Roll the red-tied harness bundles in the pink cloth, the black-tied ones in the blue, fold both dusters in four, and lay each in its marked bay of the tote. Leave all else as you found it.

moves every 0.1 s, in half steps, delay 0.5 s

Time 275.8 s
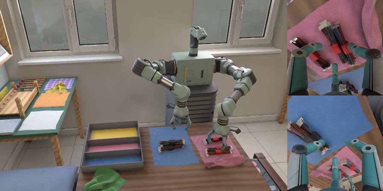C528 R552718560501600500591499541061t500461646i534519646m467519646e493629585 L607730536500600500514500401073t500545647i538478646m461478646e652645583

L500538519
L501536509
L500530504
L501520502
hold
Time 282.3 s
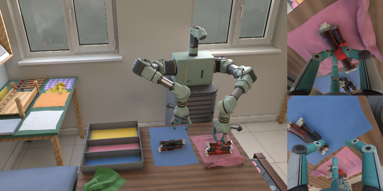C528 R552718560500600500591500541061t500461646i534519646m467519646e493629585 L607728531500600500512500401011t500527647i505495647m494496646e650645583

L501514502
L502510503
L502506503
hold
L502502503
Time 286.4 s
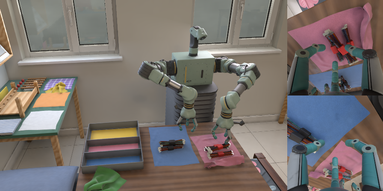C528 R564722561500600500596500527061t500461646i534519646m467519646e504632579 L612721536500600500534500406058t500537647i532482647m468482647e659637586

R524504501500506500500 L523508551500450500500e530490514
R524504501 L521508551500450500500
R523504502499504498500 L516508551501450502500
R520504501499504498500 L512510549501450502500
R518504503 L509512544503450501500
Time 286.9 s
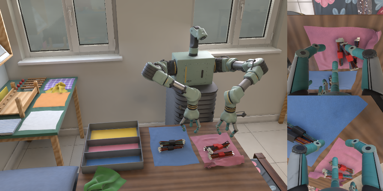C528 R569724561500600500598500522061t500461646i534519646m467519646e510632577 L619720546500600499562499422058t500537647i532482647m468482647e669633590

R515506502500504500500 L504512540502452499500
R514506503500504500500 L499512536502452499500
R511506502500504500500 L496512534500452500500
R511506502 L493514530500450500500
R509506503500502500500 L491514530500450500500
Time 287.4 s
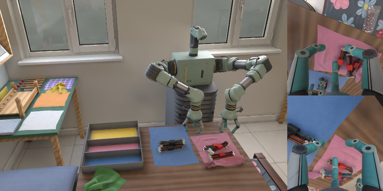C528 R574725561500600500598500519061t500461646i534519646m467519646e513633576 L623722555500600500585500447058t500537647i532482647m468482647e675631593

R509506503500502500500 L488514526500450500500
R507506503500504500500 L487514525500452500500
R504504502 L487514520500458500500
R502504503 L486510516500468500500
L489506509500480500500
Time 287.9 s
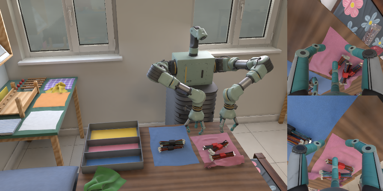C528 R577727561500600500599500516061t500461646i534519646m467519646e516635575 L623725562500600500598500481058t500537647i532482647m468482647e676632593

R501500502
L498500504
hold
hold
hold
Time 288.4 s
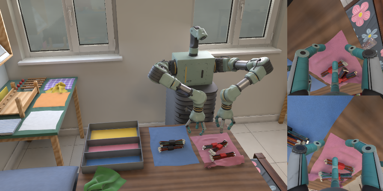C528 R577728561500600500599500515061t500461646i534519646m467519646e517636575 L620728566500600500600500506058t500537647i532482647m468482647e675634592

hold
hold
R497498502 L498498501
hold
hold
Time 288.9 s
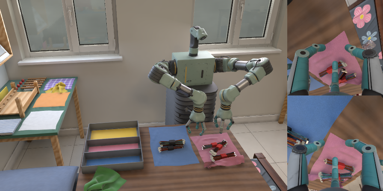C528 R578728561500600500599500515061t500461646i534519646m467519646e517636574 L620728566500600500600500508058t500537647i532482647m468482647e675634592

hold
hold
hold
hold
hold
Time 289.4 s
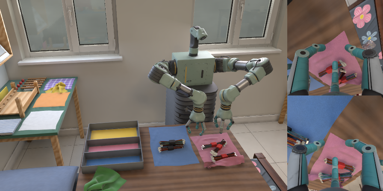C528 R577728561500600500599500515061t500461646i534519646m467519646e517636575 L620728566500600500600500508058t500537647i532482647m468482647e675634592

hold
hold
hold
hold
hold
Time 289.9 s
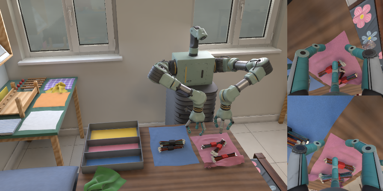C528 R577728561500600500599500515061t500461646i534519646m467519646e517636575 L620728566500600500600500508058t500537647i532482647m468482647e675634592

hold
hold
hold
hold
hold
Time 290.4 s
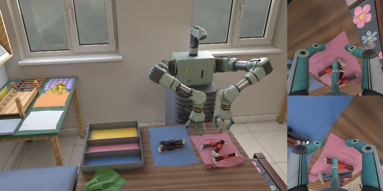C528 R577728561500600500599500515061t500461646i534519646m467519646e517636575 L620728566500600500600500508058t500537647i532482647m468482647e675634592

hold
hold
hold
hold
hold
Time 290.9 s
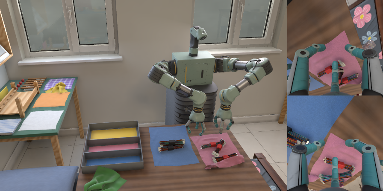C528 R577728561500600500599500515061t500461646i534519646m467519646e517636575 L620728566500600500600500508058t500537647i532482647m468482647e675634592

hold
hold
hold
hold
hold
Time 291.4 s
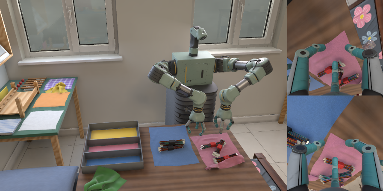C528 R577728561500600500599500515061t500461646i534519646m467519646e517636575 L620728566500600500600500508058t500537647i532482647m468482647e675634592

hold
hold
hold
hold
hold
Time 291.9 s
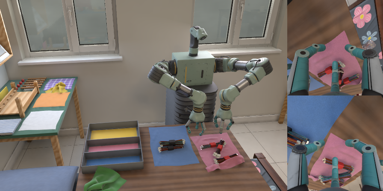C528 R577728561500600500599500515061t500461646i534519646m467519646e517636575 L620728566500600500600500508058t500537647i532482647m468482647e675634592

hold
hold
hold
hold
hold
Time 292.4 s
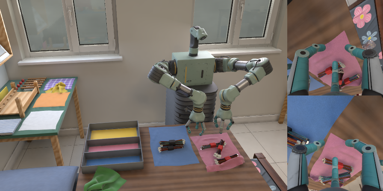C528 R577728561500600500599500515061t500461646i534519646m467519646e517636575 L620728566500600500600500508058t500537647i532482647m468482647e675634592

hold
hold
hold
hold
hold
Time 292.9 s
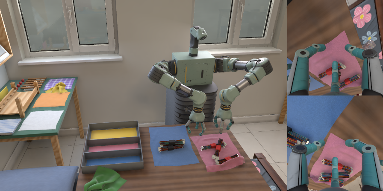C528 R577728561500600500599500515061t500461646i534519646m467519646e517636575 L620728566500600500600500508058t500537647i532482647m468482647e675634592

hold
hold
hold
hold
hold
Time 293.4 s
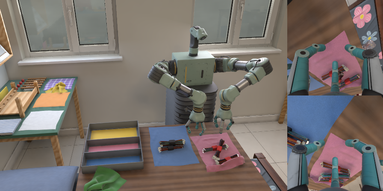C528 R577728561500600500599500515061t500461646i534519646m467519646e517636575 L620728566500600500600500508058t500537647i532482647m468482647e675634592

hold
hold
hold
hold
hold
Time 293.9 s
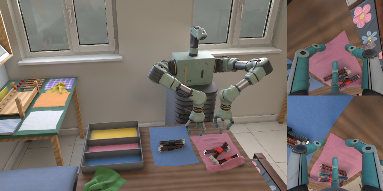C528 R577728561500600500599500515061t500461646i534519646m467519646e517636575 L620728566500600500600500508058t500537647i532482647m468482647e675634592

hold
hold
hold
hold
hold
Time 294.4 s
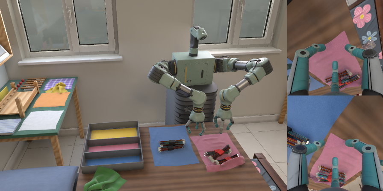C528 R577728561500600500599500515061t500461646i534519646m467519646e517636575 L620728566500600500600500508058t500537647i532482647m468482647e675634592

hold
hold
hold
hold
hold
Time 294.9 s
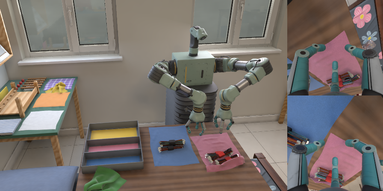C528 R577728561500600500599500515061t500461646i534519646m467519646e517636575 L620728566500600500600500508058t500537647i532482647m468482647e675634592

hold
R498496504 L500492500500508500500t500503500i503498500m497498500
R496494505 L500488496500516500500t500511500i510494500m490494500
R490494506 L500480488500528500500t500519500i517490500m483490500
R487492506 L499474484500538500500t500524500i522487500m478487500
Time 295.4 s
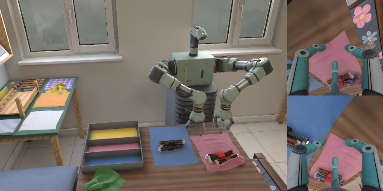C528 R577728561500600500599500515061t500461646i534519646m467519646e517636575 L620728566500600500600500508058t500537647i532482647m468482647e675634592

R484492508 L498472478498546501500t500527500i524486500m476486500
R484492508 L497472476498550501500i518489499m481489499
R482492509 L496474472498552501500t500512499i511494499
R482490509 L495476470499552498500
R482490509 L495480466499552498500
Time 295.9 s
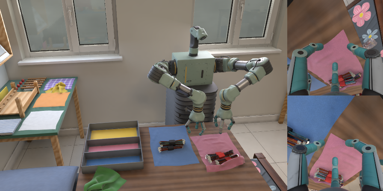C528 R577728561500600500599500515061t500461646i534519646m467519646e515635575 L620727565500600501600500500085t500551647i544475647m457475647e675633592

R483490506 L492484465500552500500
R483490506 L490488462500552500500
R484490508 L487490461500550500500
R484490508 L484492456500550500500
R482492509 L479492452500550500500
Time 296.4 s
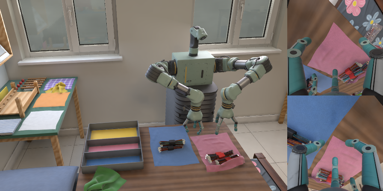C528 R573727562500600500599500515061t500461646i534519646m467519646e512634576 L619722559500600500594500467134t500575647i565463646m435462647e673631592

R482492509 L475492447500552500500
R482492509 L473494443500552500500
R484490508 L472494442498552501500
R484490508 L472496442498552501500
R484490508 L475500438497552499500
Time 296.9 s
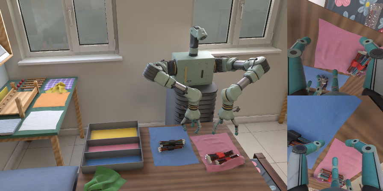C528 R570725563500600500599500515061t500461646i534519646m467519646e509633577 L617720551500600500578500437135t500576646i565463646m435462646e668633590

R484490508 L477506434494552499500
R484492508 L476516430494552499500
R484492508 L478526429493550497500
R484492508 L482536443494544499500
R484492508 L489542460494536499500
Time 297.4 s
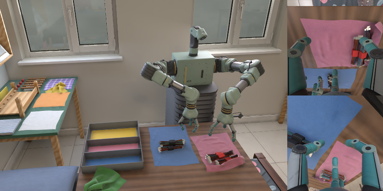C528 R566724565500600500599500515061t500461646i534519646m467519646e505632579 L611719538500600500548500412135t500576646i565463646m435462646e658637586

R485492507 L496540479496524500500
R490492506 L499534491
L502522499497506499500
hold
hold
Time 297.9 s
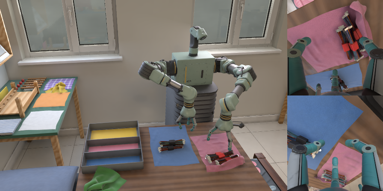C528 R563723566500600500599500514061t500461646i534519646m467519646e502631580 L607725525501600498519498402135t500576646i565463646m435462646e647646582

hold
L502498503
hold
hold
hold
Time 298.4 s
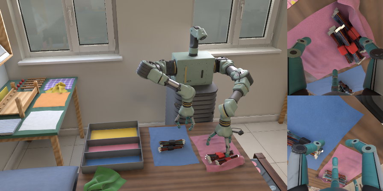C528 R561722566500600500599500515061t500461646i534519646m467519646e500631581 L607730524501600496512496401135t500576646i565463646m435462646e645650582

R502498503
hold
hold
hold
hold
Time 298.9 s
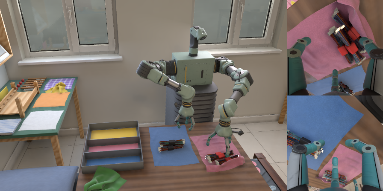C528 R561722566500600500599500515061t500461646i534519646m467519646e500631581 L607730524501600496512496401135t500576646i565463646m435462646e646650582

hold
hold
hold
hold
hold
L502498503
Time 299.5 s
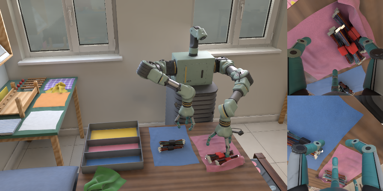C528 R561722566500600500599500515061t500461646i534519646m467519646e501631581 L607730524501600496512496401135t500576646i565463646m435462646e646650582

hold
hold
hold
L502496503
hold
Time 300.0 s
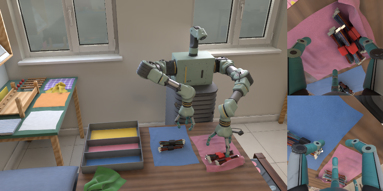C528 R561722566500600500599500515061t500461646i534519646m467519646e501631581 L607730524501600496512496401135t500576646i565463646m435462646e646650582

hold
hold
hold
L503502501
L503508498
L506516494
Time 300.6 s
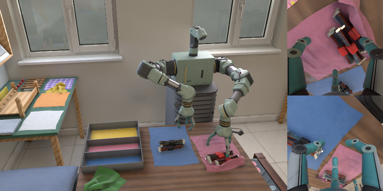C528 R561722566500600500599500515061t500461646i534519646m467519646e501631581 L607730524501600496512496401135t500576646i565463646m435462646e646650582

L506520491
L507520488
L506518487
L505516485
L504514488
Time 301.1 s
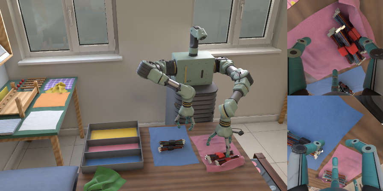C528 R561722566500600500599500515061t500461646i534519646m467519646e501631581 L607731523501600496512496401135t500576646i565463646m435462646e645651582

L503514491
L501514494
L502514499
L503512501
hold
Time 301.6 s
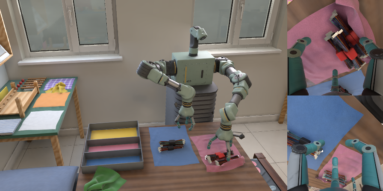C528 R561722566500600500599500515061t500461646i534519646m467519646e501631581 L608735520501600496512496401135t500576646i565463646m435462646e642656581

L502502503
hold
hold
hold
hold
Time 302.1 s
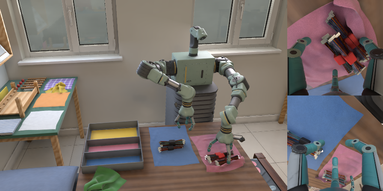C528 R561722566500600500599500515061t500461646i534519646m467519646e501631581 L608738519501600496512496401135t500576646i565463646m435462646e641658581

hold
hold
hold
hold
hold
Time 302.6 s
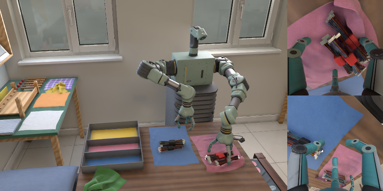C528 R561722566500600500599500515061t500461646i534519646m467519646e501631581 L608738519501600496512496401135t500576646i565463646m435462646e641659581

L499496506t500490500i492504500m508505500
Lt500486500i489506500m511506500
L497496509t500491500i489506500m511506500
L497498509t500501501i498501501m502501501
L496498512t500500501i497502501m503502501
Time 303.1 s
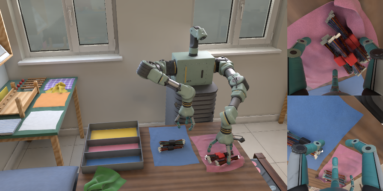C528 R561722566500600500599500515061t500461646i534519646m467519646e501631581 L608738519501600496512496401135t500576646i565463646m435462646e641659581

L497498514
L497496514
L498496515t500496500i497502500m503502500
L498496515t500496500i497502500m503502500
L497498518t500496500i497502500m503502500
